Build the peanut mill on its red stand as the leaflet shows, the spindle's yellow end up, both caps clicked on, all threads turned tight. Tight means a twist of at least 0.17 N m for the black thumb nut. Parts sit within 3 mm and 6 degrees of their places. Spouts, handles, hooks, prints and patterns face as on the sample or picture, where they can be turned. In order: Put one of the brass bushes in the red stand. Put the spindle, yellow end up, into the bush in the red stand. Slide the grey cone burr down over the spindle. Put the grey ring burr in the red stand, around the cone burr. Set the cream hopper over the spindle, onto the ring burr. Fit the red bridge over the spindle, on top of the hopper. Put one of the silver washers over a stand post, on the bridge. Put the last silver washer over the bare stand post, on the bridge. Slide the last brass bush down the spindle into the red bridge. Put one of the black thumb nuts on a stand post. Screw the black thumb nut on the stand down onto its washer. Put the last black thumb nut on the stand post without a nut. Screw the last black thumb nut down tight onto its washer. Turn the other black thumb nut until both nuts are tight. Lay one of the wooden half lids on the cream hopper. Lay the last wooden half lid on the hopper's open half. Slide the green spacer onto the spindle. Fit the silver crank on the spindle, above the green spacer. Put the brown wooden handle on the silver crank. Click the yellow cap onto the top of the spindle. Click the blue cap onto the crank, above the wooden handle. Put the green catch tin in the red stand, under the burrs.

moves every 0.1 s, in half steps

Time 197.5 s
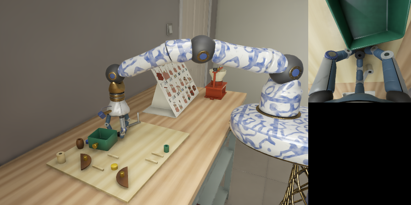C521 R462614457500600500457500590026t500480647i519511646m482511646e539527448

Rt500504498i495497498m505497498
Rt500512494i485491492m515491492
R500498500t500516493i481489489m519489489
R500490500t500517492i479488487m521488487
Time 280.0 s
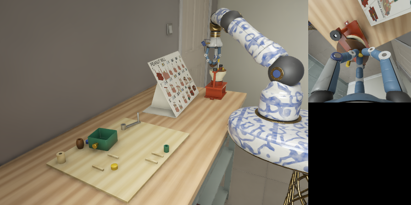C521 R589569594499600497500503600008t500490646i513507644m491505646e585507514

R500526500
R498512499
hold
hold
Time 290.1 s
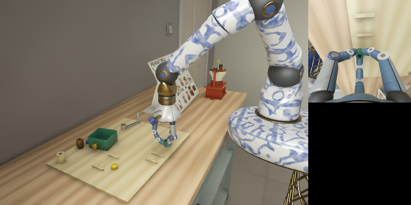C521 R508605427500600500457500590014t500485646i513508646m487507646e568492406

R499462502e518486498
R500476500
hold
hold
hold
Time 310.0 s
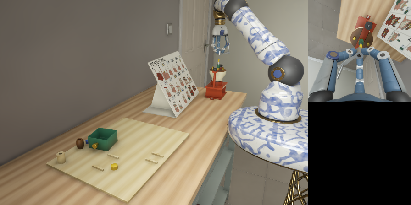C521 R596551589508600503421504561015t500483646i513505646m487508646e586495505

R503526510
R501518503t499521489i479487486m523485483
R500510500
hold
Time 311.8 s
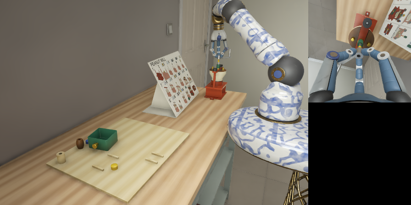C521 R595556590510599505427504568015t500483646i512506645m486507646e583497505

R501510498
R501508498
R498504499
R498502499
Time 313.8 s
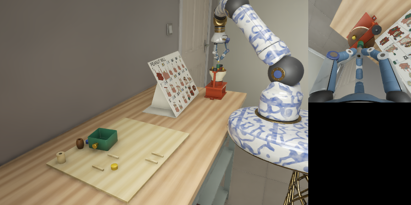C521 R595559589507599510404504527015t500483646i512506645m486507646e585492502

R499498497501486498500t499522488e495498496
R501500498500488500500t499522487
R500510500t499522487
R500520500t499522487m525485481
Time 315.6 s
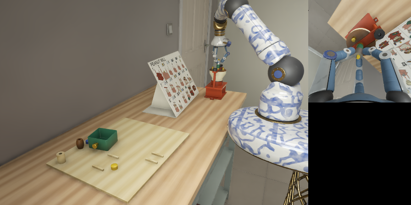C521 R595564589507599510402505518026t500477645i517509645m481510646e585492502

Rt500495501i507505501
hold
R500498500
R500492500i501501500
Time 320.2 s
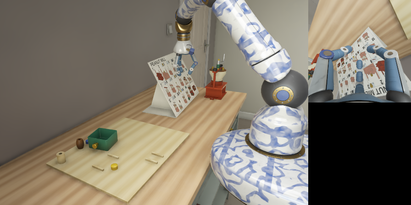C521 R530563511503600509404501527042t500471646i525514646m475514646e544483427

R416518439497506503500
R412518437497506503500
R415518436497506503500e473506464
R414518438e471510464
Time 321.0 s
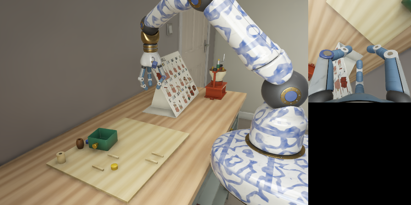C521 R492571484500600506406498535042t500471646i525514646m475514646e532486412

R416520439497506503500
R414522438499506504500
R414522438499504504500
R415524436499504504500e465534474
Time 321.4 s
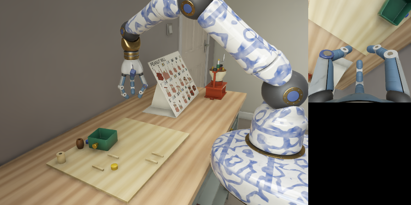C521 R473576470498600505408497539042t500471646i525514646m475514646e525491407

R418524440499506504500e464536476
R416524439499506504500e466538481
R416526439498506506500e467540486
R416528439498506506500e466546487
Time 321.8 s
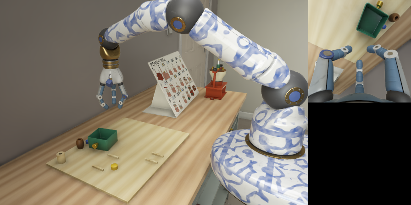C521 R454582456497600504410495543042t500471646i525514646m475514646e517500403

R417528441499504504500e465552491
R417532441499504504500e463560495
R418536444499506504500
R428540447496506505500
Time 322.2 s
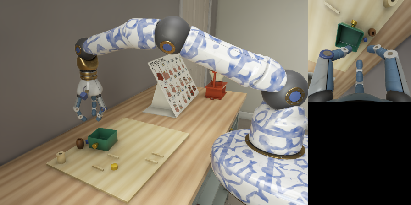C521 R436589443495600503412495547042t500471646i525514646m475514646e509514401

R441542459
R460542475499502504500
R476542485
R491532495499502502500
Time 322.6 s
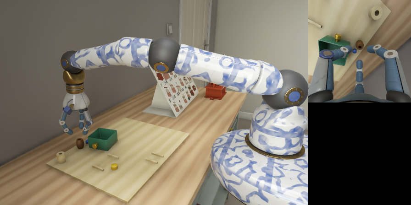C521 R427599436494600501413494549042t500471646i525514646m475514646e505526404

R497522501
R499510502
hold
hold
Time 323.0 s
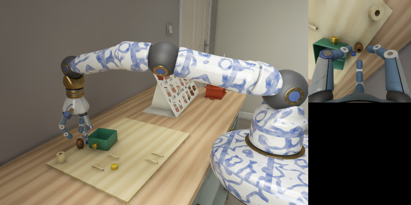C521 R426602436493600501413494549042t500471646i525514646m475514646e505527404

hold
hold
R502510501
R502524501
R500534500
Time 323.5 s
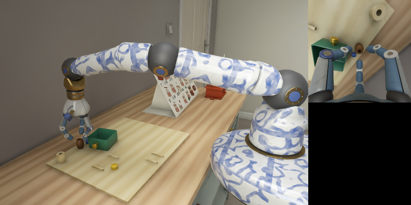C521 R426604436493600501413494549042t500471646i525514646m475514646e505528404

R499536502502500501500
R499528502
R500516500
R502508501
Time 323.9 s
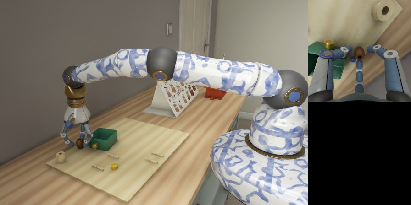C521 R426610436493600502413493549042t500471646i525514646m475514646e504531403

hold
hold
Rt500502500i498499500m502499500
Rt500505500i496498500m504498500
hold
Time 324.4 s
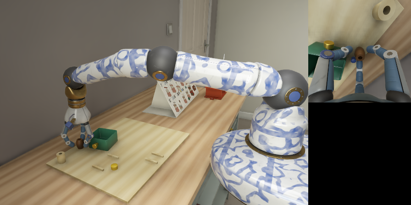C521 R426611436493600502413493549039t500473646i524513646m476513646e504531403

Rt500505500i496498500m504498500
Rt500505500i496498500m504498500
Rt500505500i496498500m504498500
Rt500505500i496498500m504498500
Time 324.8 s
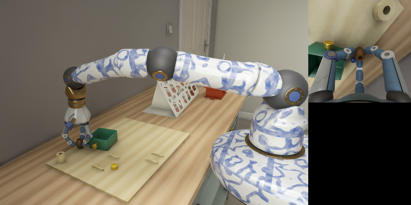C521 R426611436493600502413493549028t500479646i519511646m481511646e504531403

Rt500505500i496498500m504498500
Rt500499500i501500500m502499500
Rt500504498i494496497m506496497
Rt500510495i487492493m512493493
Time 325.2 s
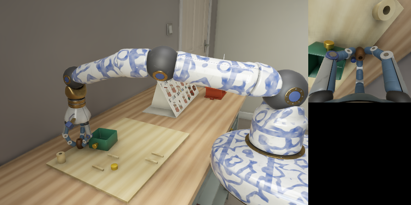C521 R426611436493600502413493549025t500480647i519511647m483510647e504530403

Rt500514493i483490490m515491491
R500498500t500513494i484490491
R500490500m514492493
R500480500i485490492
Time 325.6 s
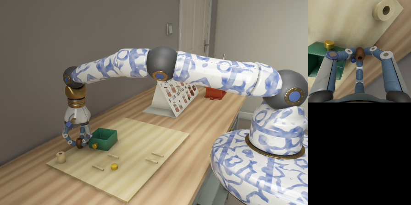C521 R426610436493600502413493549022t500481646i517510646m484509645e504530403

R501464498
R501452498
R500456500
R500470500
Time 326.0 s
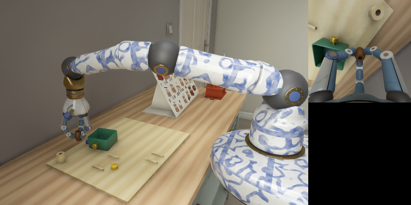C521 R426601436493600502413493549022t500481646i517510646m484509645e505526403

R502486501
R502496501
hold
hold
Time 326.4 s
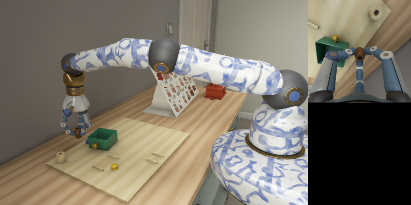C521 R426599436493600502413493549022t500481646i517510646m484509645e505525403

R500484500
R500470500
R500466500
R500468500
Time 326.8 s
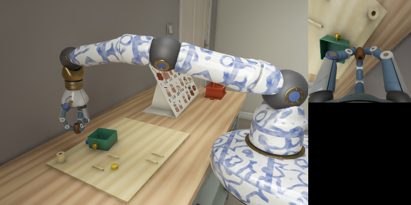C521 R426594436493600502413493549022t500481646i517510646m484509645e506524404

R502480501
hold
hold
hold
B500498500
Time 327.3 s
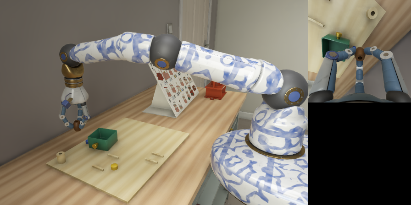C521 R426592436493600502413493549022t500481646i517510646m484509645e506523404

R500498500 B500491500
B500482500
Rt500513494i486489492 B500472500
B500464500
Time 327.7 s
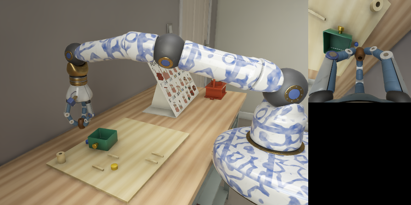C521 R429592441493600502413493549022t500481646i517510646m484509645e510523411

B500456500
B501450500
B501444500
B500441500
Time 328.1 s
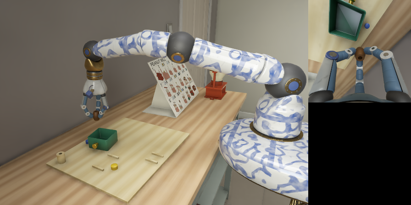C521 R440592461493600502413493549022t500481646i518510646m484509645e520523429

B500438500
B500438500
B500439500
R500500500 B501443499
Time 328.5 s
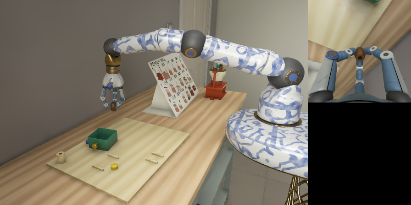C521 R454592485493600502413493549022t500481646i518510646m484509645e534523453

B501447500
B500452500
B500458500
B500465500
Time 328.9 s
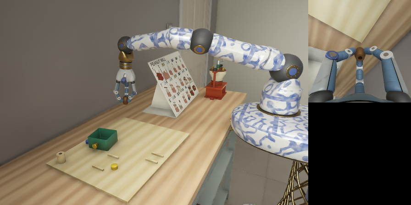C521 R465592504493600502413493549022t500481646i518510646m484509645e545523472

B500474500
B500484500
Rm512492494
hold
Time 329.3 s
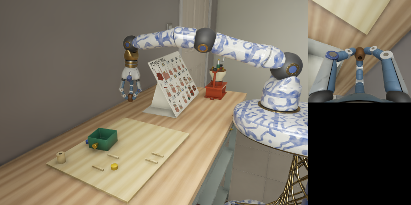C521 R469592511493600502413493549022t500481646i518510646m484509645e548523479

hold
hold
hold
hold
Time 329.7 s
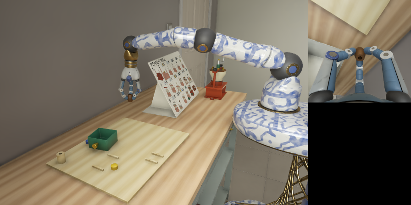C521 R468592510493600502413493549022t500481646i518510646m484509646e548523478

hold
R502488501
R504474500
R507454498
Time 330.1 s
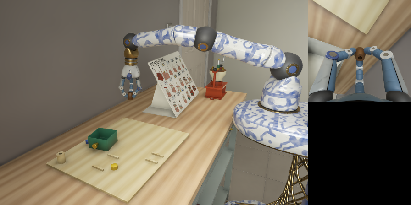C521 R469588510493600502413493549022t500481646i518510646m484509646e549522478

R512432496
R518412496
R526396495
R530390494
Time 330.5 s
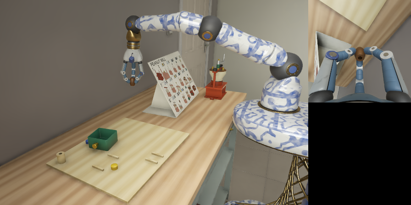C521 R473568509493600502413492549022t500481646i518510646m484509646e553512477

R536390496498502499500
R540394502
R546398509498502499500
R549408518499504497500
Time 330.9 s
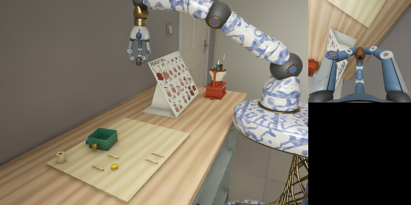C521 R482544510492600501414493551022t500481646i518510646m484509646e560500477

R550422527
R545440529500502500500
R545454528500502500500e524470498
R557462525498504499500
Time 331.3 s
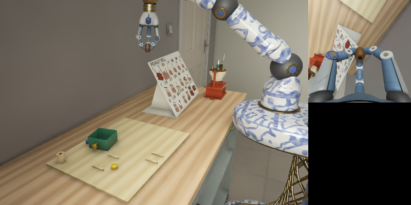C521 R491533515492600501415493552022t500481646i518510646m484509646e566493479

R572466525
R591464530
R600464535501502498500
R602470540499504497500
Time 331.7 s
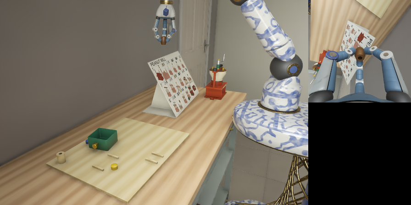C521 R512524523492600501416493554022t500481646i518510646m484509646e579480475

R602474542
R605478545498504499500
R603482549
R600486552501502498500e549478506
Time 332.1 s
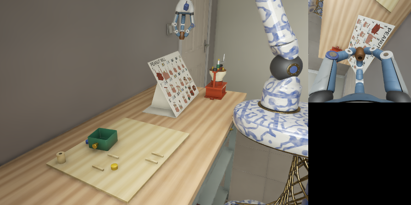C521 R535520533492600500417494556022t500481646i518510646m484509646e595471476

R599488556501502498500
R596490557499504497500
R597494560
R596498563
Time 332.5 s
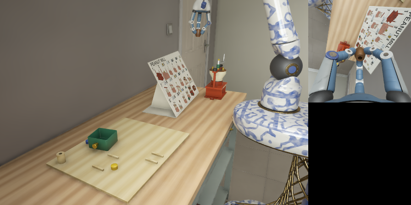C521 R554518544493600499418494558022t500481646i518510646m484509646e604468478

R593498565501502498500
R590502568500504500500
R589506571500504500500
R585508574t501514494i486490493m512491494
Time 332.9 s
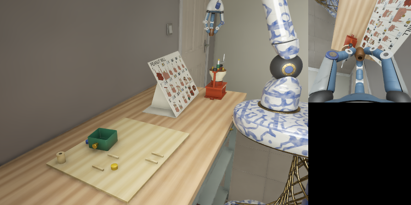C521 R575519559492600499420494559022t500481646i518510646m484509646e606469484

R581512575501502498500
R577516580501504498500
R574518583501504498500
R568524587500504500500e482540583
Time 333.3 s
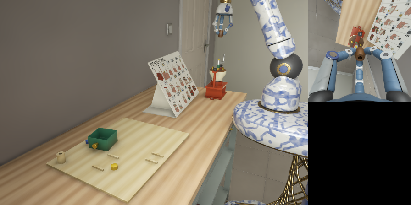C521 R594523579493600498421496561022t500481646i518510646m484509646e602474498

R563530590500504500500
R556538591
R547546590501502498500
R537556584501504498500
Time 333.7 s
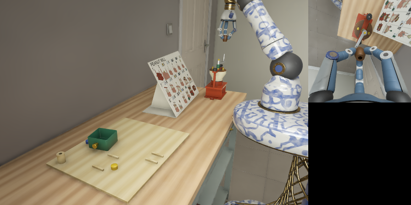C521 R605530596493600497422497563022t500481646i518510646m484509646e603485519

R526566574502504501500
R514566548
R506558524502502501500
R499542508
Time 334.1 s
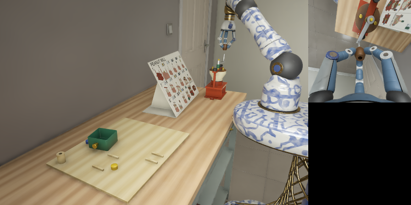C521 R609546608493600497423497564022t500481646i518510646m484509646e606494530

R499524504
R498512499
R498504499
hold
hold
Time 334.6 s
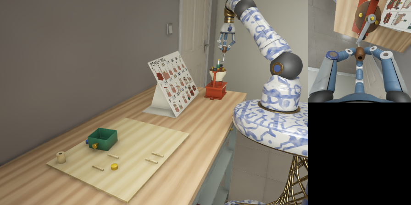C521 R609548608493600497424496564022t500481646i518510646m484509646e605494529

Rt501514493i486489492m512492493
hold
hold
R501504498500502500500
R501506496
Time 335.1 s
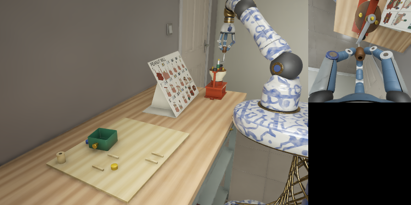C521 R609549608493600497424496565022t500482646i518510646m484509646e604494529

R503506499500502500500
R502506501
R501506503
R501506503
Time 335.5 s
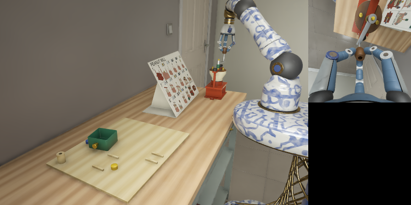C521 R609550608493600497425496566022t500482646i518510646m484509646e604494529

R499512502
R498518499
R496528499e485506499
R494536500
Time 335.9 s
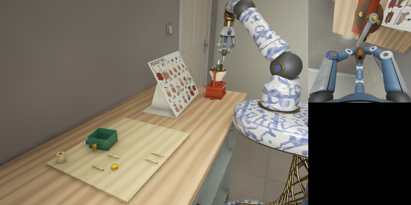C521 R609554608493600497425496566022t500482646i518510646m484509646e603495529

R490534503
R490528505
R492520504
R495512502t501514493i485489492m511493494
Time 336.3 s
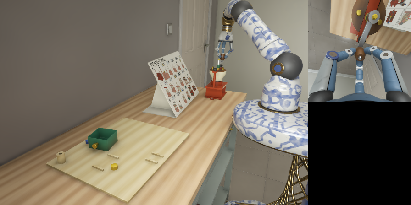C521 R607561609493600497425496566022t500482646i518510646m484509646e601497530

R497506501
hold
hold
hold
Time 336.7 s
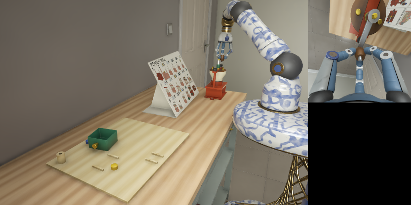C521 R607562609493600497425496566022t500481646i518510646m484509646e601497530

Rt501507497i492494496m506496497
Rt500499500i499500500m501500500
Ri501500500m499500500
Rt500499500i501501500m499501500
Rt500499500i502501500m498501500
Rt500498500i502501500m498501500
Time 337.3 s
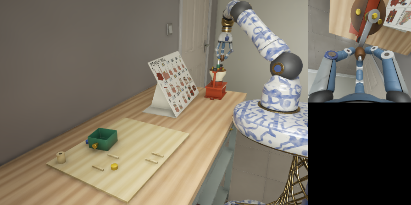C521 R607562609493600497425496566027t500479647i520511647m482510646e601497530

Rt500493500i506503500m494503500
Ri504502500
Rm496503500
Rt500498500m498502500
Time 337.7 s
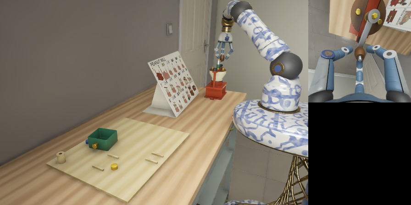C521 R607562609493600497425496566039t500472647i524514647m477514646e601497530

R500492500
R500482500
R500466500
R500446500
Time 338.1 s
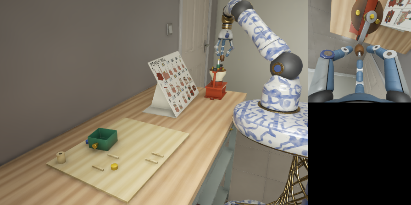C521 R607556609493600497424496565040t500472647i524514647m476514646e602496530

R501444498
R501458498
R500476500
hold
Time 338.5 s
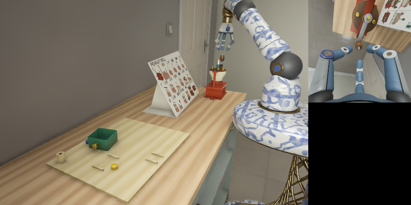C521 R607548609493600497424496565040t500472647i524514647m476514646e604495530

hold
hold
Rt500497501i503502501m497501501
Rt500484504i514508504m486508504
Rt500466504i530517504m470517504
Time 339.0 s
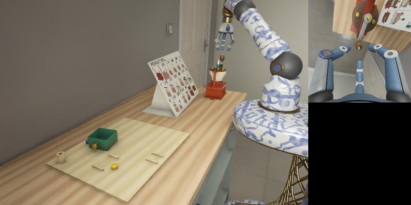C521 R607548609493600497425496565050t500466648i528516648m472517648e604495530

Rt500458500i539523500m461522500
Rt500465496i533519496m467519496
Rt500479496
Rt500490497
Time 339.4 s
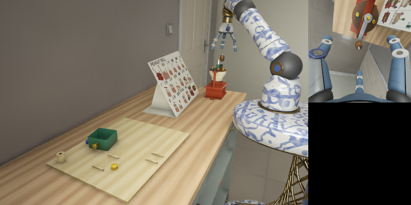C521 R607548609493600497425496565142t500420647i569540648m431540647e604495530

hold
Rt500499500
B500503500
B500512500
